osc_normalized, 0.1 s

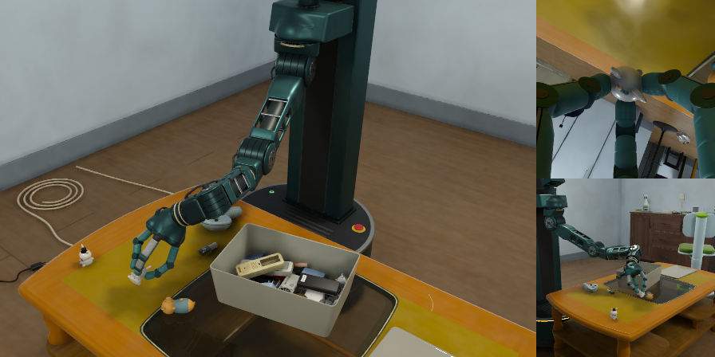R 762 59 80, 63 -18 -75, 17 98 -9, 19, tips 0 -21 152, 20 11 152, -8 5 150. Camera 1376 888 905, -69 -52 -50, -61 79 2

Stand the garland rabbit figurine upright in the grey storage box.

[-0.031, -0.008, 0.005, -0.080, 0.064, 0.055, 0.94, 0.000, 0.000, 0.000, 0.000, -0.006, -0.003, 0.000, 0.000, 0.000]
